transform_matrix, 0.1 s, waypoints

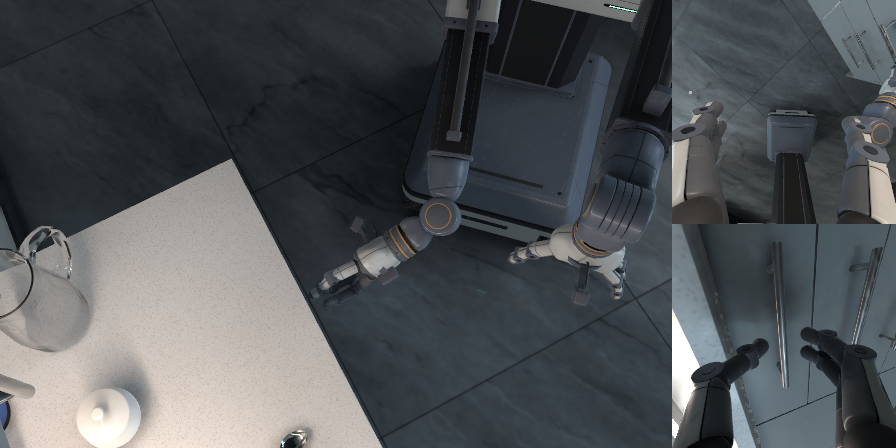R 775 -259 816, 67 -66 -35, -24 25 -94, 35, tips 0 -26 145, 12 26 147, -12 26 147. L 688 101 1018, 0 0 -100, 0 -100 0, 126, tips 0 75 145, 12 -74 147, -12 -74 147. Camera 1077 -74 2072, -32 -15 -93, -30 95 -5
right matrix: -0.702 -0.243 0.669 0.775 -0.712 0.245 -0.658 -0.259 -0.004 -0.938 -0.345 0.816; gripper: 0.035; thumb: 0.000 -0.026 0.145; index: 0.012 0.026 0.147; middle: -0.012 0.026 0.147
left matrix: 1.000 0.000 -0.002 0.688 0.000 -1.000 0.000 0.101 -0.002 0.000 -1.000 1.018; gripper: 0.126; thumb: 0.000 0.075 0.145; index: 0.012 -0.074 0.147; middle: -0.012 -0.074 0.147

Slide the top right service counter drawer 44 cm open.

right matrix: -0.706 -0.242 0.666 0.791 -0.709 0.254 -0.659 -0.275 -0.010 -0.937 -0.350 0.808; gripper: 0.020; thumb: 0.000 -0.015 0.142; index: 0.012 0.017 0.144; middle: -0.012 0.017 0.144
left matrix: 1.000 0.000 -0.001 0.688 0.000 -1.000 0.000 0.100 -0.001 0.000 -1.000 1.018
